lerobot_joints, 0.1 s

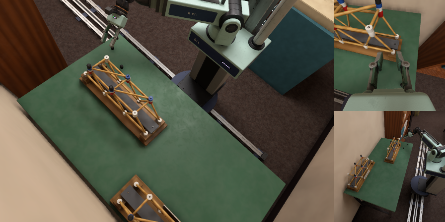R joints 51 92 10 10 -129 72 -74, 530 -324 178, 78 21 -59, 26 -97 -1, 34. Torso joints 627. Base. Camera 904 271 1012, -35 -18 -92, -68 72 12
{"j1.pos": 51.0, "j2.pos": 91.8, "j3.pos": 10.3, "j4.pos": 10.3, "j5.pos": -129.1, "j6.pos": 72.3, "j7.pos": -73.6, "grip.pos": 35, "t1.pos": 627.1, "forward.pos": 0.0, "left.pos": 0.0, "turn_left.pos": 0.0}

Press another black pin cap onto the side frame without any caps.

{"j1.pos": 57.1, "j2.pos": 87.0, "j3.pos": 14.3, "j4.pos": 14.3, "j5.pos": -127.9, "j6.pos": 74.3, "j7.pos": -81.3, "grip.pos": 35, "t1.pos": 627.1, "forward.pos": 0.0, "left.pos": 0.1, "turn_left.pos": 0.0}
